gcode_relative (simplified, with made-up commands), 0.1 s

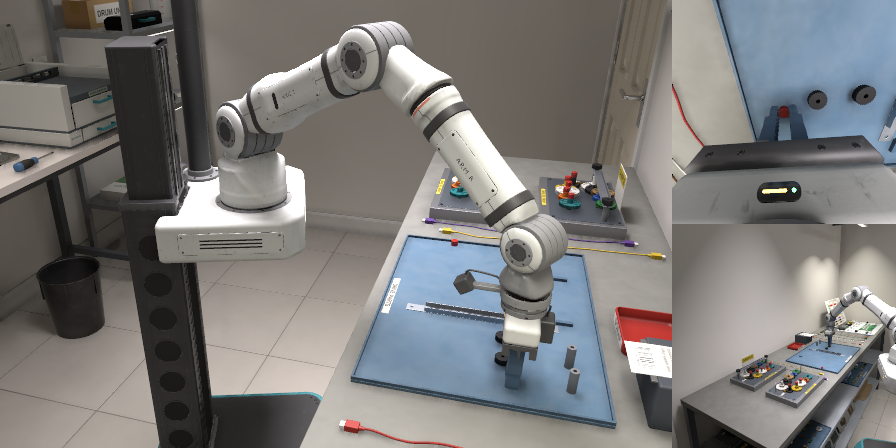R 479 -512 20, -1 0 -100, 33 94 0, 14. Base. Camera 174 -1234 615, 5 91 -42, 100 -5 0

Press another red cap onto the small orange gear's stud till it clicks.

G91 G1 X0.0 Y0.0 Z0.3 A0.0 B0.0 C0.0 S0.0
